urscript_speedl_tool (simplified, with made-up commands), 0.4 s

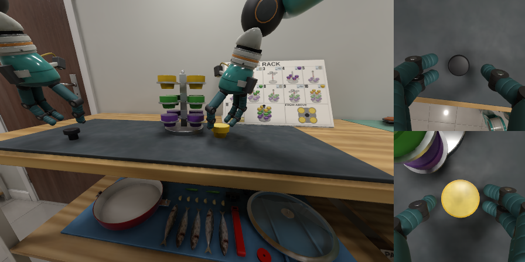R 69 87 362, -21 93 29, 81 0 59, 59, tips 0 -38 146, 12 38 147, -12 37 147. L -343 70 339, 2 93 35, 100 0 -7, 54, tips 0 36 145, 12 -34 146, -12 -34 147. Camera 142, 0 30 95, 100 0 0

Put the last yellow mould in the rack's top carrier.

right: speedl(in_tool([-0.007, 0.001, 0.016, 0.00, 0.00, 0.00]), a=5)
right: rq_move(167)
right: set_thumb([0.000, 0.014, 0.000])
right: set_index([0.000, -0.013, 0.000])
right: set_middle([0.000, -0.013, 0.000])
left: speedl(in_tool([0.000, 0.000, 0.000, 0.00, 0.00, 0.00]), a=5)
left: rq_move(146)
left: set_thumb([0.000, 0.000, 0.000])
left: set_index([0.000, 0.000, 0.000])
left: set_middle([0.000, 0.000, 0.000])
